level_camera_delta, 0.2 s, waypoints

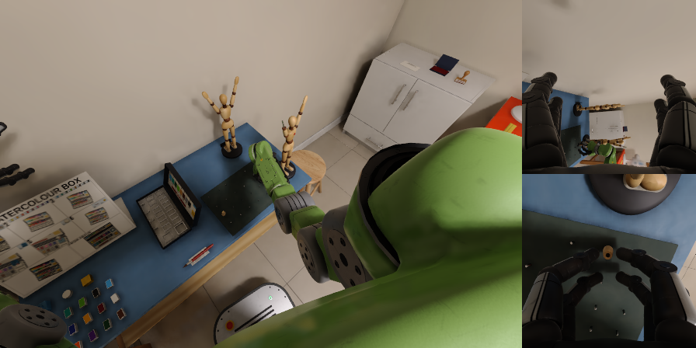R 24 861 546, 10 99 14, 83 0 -56, 20, tips 18 -19 147, 18 17 146, -18 17 146, -18 -17 146. L -617 392 335, 10 19 98, 32 -94 15, 126, tips 19 74 147, 18 -74 146, -18 -74 147, -18 74 147. Base. Head -30 56. Camera 1639, 0 83 56, 100 0 0

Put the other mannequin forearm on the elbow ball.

R500506500500500500499t500502500i500498500m500498500r500502500 L500500500500500500500t500501500m500500500r500500500 B500500500
